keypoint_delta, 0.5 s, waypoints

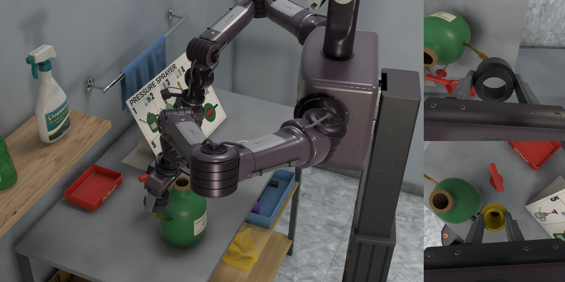R -87 1184 1605, -28 95 -13, -40 0 92, 34. L -136 1167 1315, -26 96 14, -48 -1 -88, 66. Base. Camera 2220, 0 60 80, 100 -1 0

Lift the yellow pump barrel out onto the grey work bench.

R498607546478500542511499483 L500499500505501509496501492
